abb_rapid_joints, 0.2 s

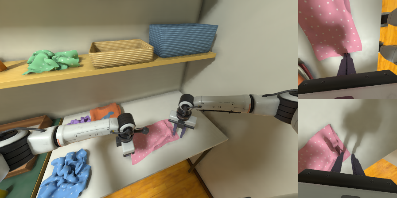R joints 80 51 -103 102 -102 74 91, 434 -258 823, -2 -3 -100, -60 -80 4, 31. L joints 69 16 -95 94 -111 89 -1, 395 54 805, -1 13 -99, -99 -14 0, 2. Torso joints 398. Base. Head -12 40. Camera 152 -18 1377, 75 -16 -64, -21 -98 0
T_ROB_R: MoveAbsJ [79.6,50.5,-102.6,102.2,-101.6,73.6,91.2], vmax, fine, tool0;
T_ROB_R: g_MoveTo 31.0;
T_ROB_L: MoveAbsJ [69.5,16.1,-95.2,94.3,-111.1,88.8,-1.4], vmax, fine, tool0;
T_ROB_L: g_MoveTo 2.0;
Set_torso [398.3];
Set_base [0.0,0.0,0.0];
Set_head [-11.9,40.1];

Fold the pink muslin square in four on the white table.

T_ROB_R: MoveAbsJ [79.7,50.4,-102.5,101.8,-100.6,73.6,82.7], vmax, fine, tool0;
T_ROB_L: MoveAbsJ [69.2,16.1,-95.5,93.8,-111.1,88.6,-1.6], vmax, fine, tool0;
T_ROB_L: g_MoveTo 4.0;
Set_base [0.1,0.0,0.0];
